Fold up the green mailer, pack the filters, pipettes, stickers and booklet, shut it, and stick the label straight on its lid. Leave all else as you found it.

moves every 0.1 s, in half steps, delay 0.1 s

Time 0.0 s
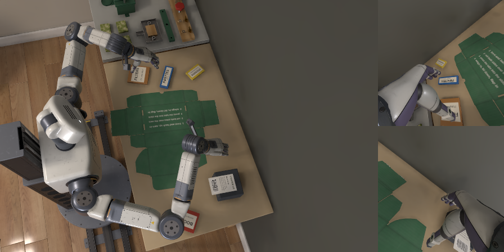C567 R555845364500600500596500528096t515488623i521606624m504606625r487607622l472604602e512831283 L477830458500600500404500472096t515512623i521394624m504394625r487393622l472396602e398824497

hold
R500498500 L500498500
R500494500e500494500 L500494500e500494500
R500486500e500486500 L500486500e500486500
R500478500e500478500 L500478500e498478500
R500472500e500472500 L500472500e500470500
R500466500e500466500 L500466500e498466500
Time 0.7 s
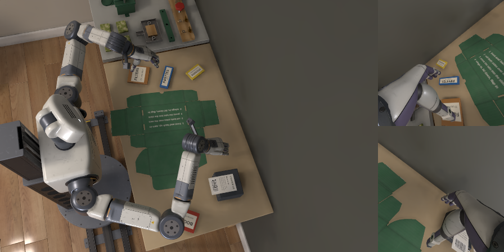C567 R555842364500600500596500528096t515488623i521606624m504606625r487607622l472604602e512827284 L477827458500600500404500472096t515512623i521394624m504394625r487393622l472396602e398820497

R500460500e500462500 L500460500e504464500
R500454500e500458502 L500454500e506462500
R500450500e500452502 L500450500e506456500
R500450500e500452500 L500450500e502452500
R500454500e500454500 L500454500e500454500
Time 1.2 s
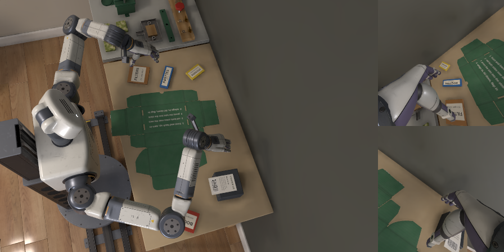C567 R555831364500600500596500528096t515488623i521606624m504606625r487607622l472604602e512817284 L477816458500600500404500472096t515512623i521394624m504394625r487393622l472396602e399812497

R500454500e500454500 L500454500e500454500
R500456500e500454500 L500456500e498454500
R500454500e500454500 L500454500e500454500
R500458500e500456500 L500458500e498456500
R500456500e500456500 L500456500e500456500
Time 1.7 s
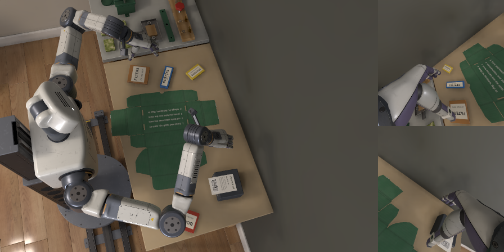C567 R555819364500600500596500528096t515488623i521606624m504606625r487607622l472604602e512805284 L477804458500600500404500472096t515512623i521394624m504394625r487393622l472396602e399800497

R500456500e500456500 L500456500e500456500
R500456500e500456500 L500456500e500456500
R500456500e500456500 L500456500e500456500
R500458500e500458500 L500458500e498456500
R500454500e500456500 L500456500e500454500
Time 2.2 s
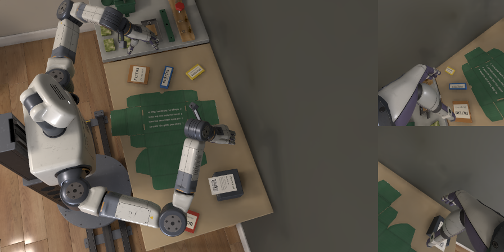C567 R555808364500600500596500528096t515488623i521606624m504606625r487607622l472604602e512794284 L477793458500600500404500472096t515512623i521394624m504394625r487393622l472396602e399788497

R500454500e500454500 L500454500e500454500
R500456500e500454500 L500456500e500454500
R500456500e500454500 L500454500e500454500
R500454500e500454500 L500454500e500454500
R500452500e500452500 L500450500e502452500
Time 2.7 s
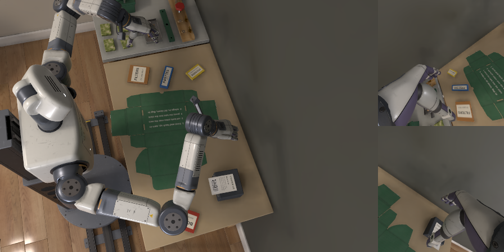C567 R555796364500600500596500528096t515488623i521606624m504606625r487607622l472604602e512782284 L477781458500600500404500472096t515512623i521394624m504394625r487393622l472396602e399776497

R500452500e500452500 L500452500e500452500
R500452500e500452500 L500452500e500452500
R500452500e500452500 L500452500e500452500
R500454500e500452500 L500454500e500452500
R500454500e500454500 L500454500e498452500
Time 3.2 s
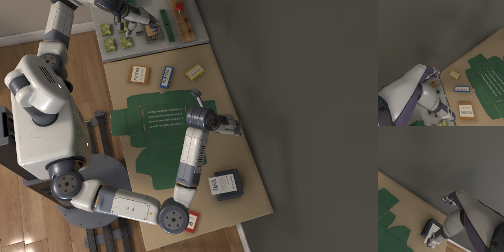C567 R555783364500600500596500528096t515488623i521606624m504606625r487607622l472604602e512769284 L477768458500600500404500472096t515512623i521394624m504394625r487393622l472396602e399763497

R500452500e500452500 L500454500e500452500
R500454500e500454500 L500454500e500452500
R500456500e500454500 L500456500e500454500
R500452500e500452500 L500452500e500452500
R500450500e500452500 L500450500e502452500
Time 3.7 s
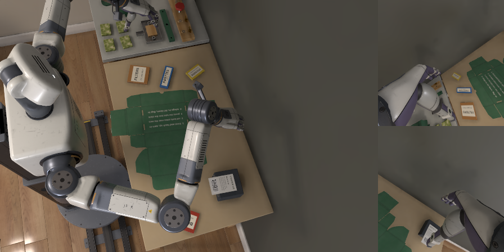C567 R555771364500600500596500528096t515488623i521606624m504606625r487607622l472604602e512757284 L477756458500600500404500472096t515512623i521394624m504394625r487393622l472396602e399751497

R500452500e500452500 L500452500e500452500
R500454500e500454500 L500454500e500454500
R500456500e500454500 L500456500e498454500
R500458500e500456500 L500456500e498454500
R500462500e500460498 L500462500e496458502
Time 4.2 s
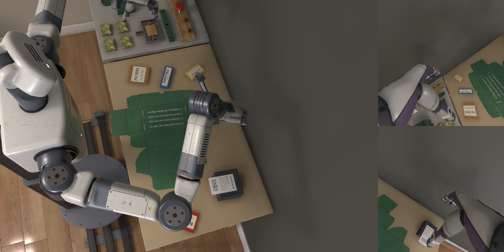C567 R555758364500600500596500528096t515488623i521606624m504606625r487607622l472604602e512744284 L477743458500600500404500472096t515512623i521394624m504394625r487393622l472396602e399739497

R500468500e500464498 L500468500e492458502
R500474500e500472498 L500476500e494468502
R500482500e500480500 L500482500e498480500
R500490500e500490500 L500490500e500490500
hold
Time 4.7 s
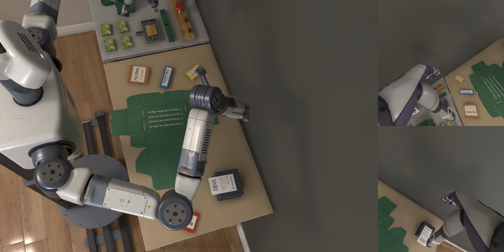C567 R555751364500600500596500528096t515488623i521606624m504606625r487607622l472604602e512736283 L477736458500600500404500472096t515512623i521394624m504394625r487393622l472396602e398729497

hold
L500498500
hold
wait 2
R498500502
R496504504502500504500
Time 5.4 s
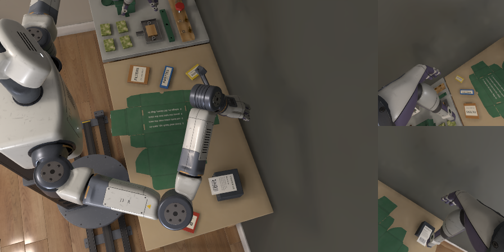C567 R555750364500600500596500528096t515488623i521606624m504606625r487607622l472604602e512736283 L477735458500600500404500472096t515512623i521394624m504394625r487393622l472396602e398729497

R490510510506498508500
R483516515512496512500
R477522521515496517500e498512496
R469528525519494523500e496518492
R461530529523494529500e496522494
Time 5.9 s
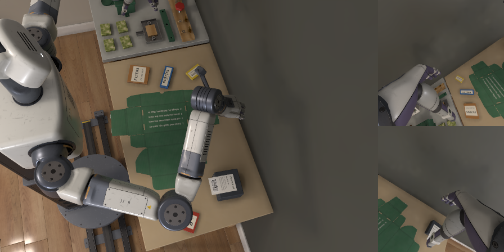C567 R550754369489599509595508530096t515488623i521606624m504606625r487607622l472604602e512738283 L477735458500600500404500472096t515512623i521394624m504394625r487393622l472396602e398729497

R453530534529496535500e494530492
R445528538533496541500e492534490
R437522540534496545500e490538488
R430514541538498551500e490540492
R426506543540500559500e486546487
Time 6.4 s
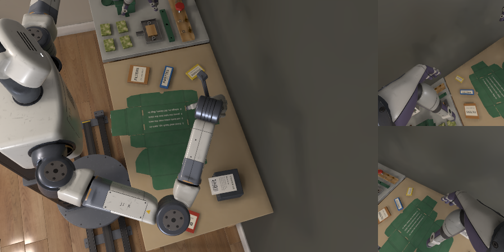C567 R535761379456583534587530540096t515488623i521606624m504606625r487607622l472604602e510746281 L477735458500600500404500472096t515512623i521394624m504394625r487393622l472396602e398729497

R426496543544504566500e484548489
R429482539543506572500e480552487
R433470536545508578500e478554489
R441460534545510584500e474560489
R455452528545512592500e472560491
